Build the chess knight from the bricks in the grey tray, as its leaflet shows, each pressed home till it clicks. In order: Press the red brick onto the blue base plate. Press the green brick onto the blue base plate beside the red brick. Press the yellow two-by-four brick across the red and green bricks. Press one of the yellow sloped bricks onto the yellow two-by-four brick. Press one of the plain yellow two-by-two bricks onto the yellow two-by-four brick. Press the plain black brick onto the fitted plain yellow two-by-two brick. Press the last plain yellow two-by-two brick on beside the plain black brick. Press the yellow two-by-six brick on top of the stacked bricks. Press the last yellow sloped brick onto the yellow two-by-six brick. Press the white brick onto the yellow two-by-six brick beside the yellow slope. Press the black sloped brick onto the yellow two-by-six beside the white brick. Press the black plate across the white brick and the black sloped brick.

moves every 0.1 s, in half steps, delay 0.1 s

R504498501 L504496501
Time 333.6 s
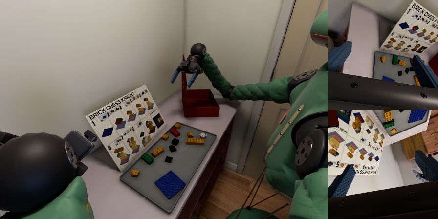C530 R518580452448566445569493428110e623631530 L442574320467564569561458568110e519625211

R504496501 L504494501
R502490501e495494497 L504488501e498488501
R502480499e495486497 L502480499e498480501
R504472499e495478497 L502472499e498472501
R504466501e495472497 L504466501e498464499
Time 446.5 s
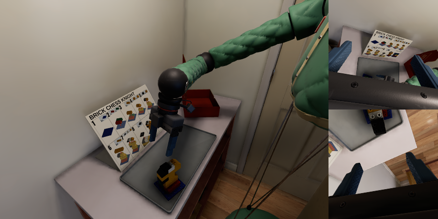C530 R493593348478596482563500422080e556556472 L442494320467564569561458567110e518544211

R501488498
hold
R504498501
hold
hold
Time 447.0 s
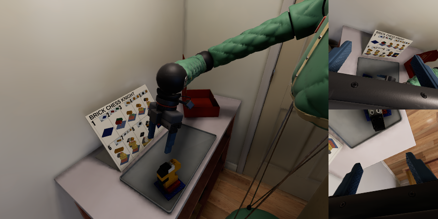C530 R492591348478596482563500422080e556555472 L442494320467564569561458567110e518544211

hold
hold
hold
hold
hold
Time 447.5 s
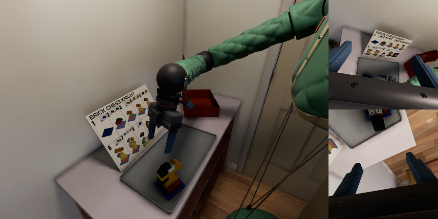C530 R492591348478596482563500422080e556555472 L442494320467564569561458568110e518544211

done
